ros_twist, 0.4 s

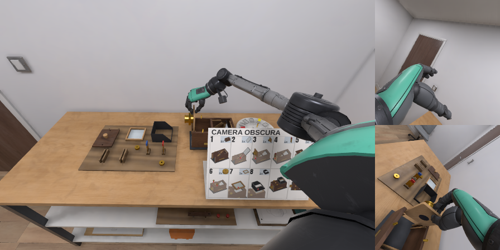R 602 -378 209, 23 -2 -97, 49 87 10, 2, tips 16 35 124, 25 52 126, 7 53 125, -10 43 56, -22 42 51. L 381 459 681, 69 -71 -15, -69 -58 -44, 96, tips 15 12 123, 21 -106 124, 4 -106 125, -13 -107 122, -28 -104 102. Base. Head -30 41. Camera 76 -42 666, 65 -37 -66, -50 -87 0

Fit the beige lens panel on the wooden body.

right_twist: {linear: {x: 0.000, y: -0.002, z: -0.020}, angular: {x: 0.00, y: 0.00, z: 0.00}}
right_gripper: {position: 0.000}
right_thumb: {thumb_x: 0.000, thumb_y: 0.000, thumb_z: 0.000}
right_index: {index_x: 0.000, index_y: 0.000, index_z: 0.000}
right_middle: {middle_x: 0.000, middle_y: 0.000, middle_z: 0.000}
right_ring: {ring_x: 0.000, ring_y: 0.000, ring_z: 0.000}
right_little: {little_x: 0.000, little_y: 0.000, little_z: 0.000}
left_twist: {linear: {x: 0.000, y: 0.000, z: 0.000}, angular: {x: 0.00, y: 0.00, z: 0.00}}
left_gripper: {position: 0.096}
left_thumb: {thumb_x: 0.000, thumb_y: 0.000, thumb_z: 0.000}
left_index: {index_x: 0.000, index_y: 0.000, index_z: 0.000}
left_middle: {middle_x: 0.000, middle_y: 0.000, middle_z: 0.000}
left_ring: {ring_x: 0.000, ring_y: 0.000, ring_z: 0.000}
left_little: {little_x: 0.000, little_y: 0.000, little_z: 0.000}
cmd_vel: {linear: {x: 0.000, y: 0.000}, angular: {z: 0.000}}
head: {pan: 0.00, tilt: 0.00}
